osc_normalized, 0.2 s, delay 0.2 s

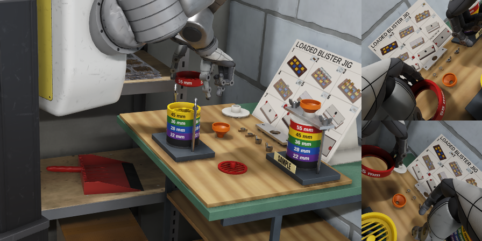R 572 4 184, 0 0 -100, 100 -4 0, 14, tips 15 30 134, 16 72 135, 7 46 80, -11 43 71. L 644 159 184, 1 0 -100, -80 60 0, 87, tips 10 0 134, 26 -101 136, 6 -104 135, -11 -100 131. Base. Camera -668 -1012 685, 69 63 -34, 69 -72 6

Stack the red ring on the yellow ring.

[-0.046, -0.178, -0.130, 0.006, -0.003, 0.209, 0.74, 0.000, 0.000, 0.000, 0.000, 0.000, 0.000, 0.000, 0.000, 0.000, 0.000, 0.000, 0.000, -0.210, -0.172, 0.115, 0.000, 0.000, 0.000, -0.39, 0.000, 0.000, 0.000, 0.000, 0.000, 0.000, 0.000, 0.000, 0.000, 0.000, 0.000, 0.000, 0.000, 0.000, 0.000]
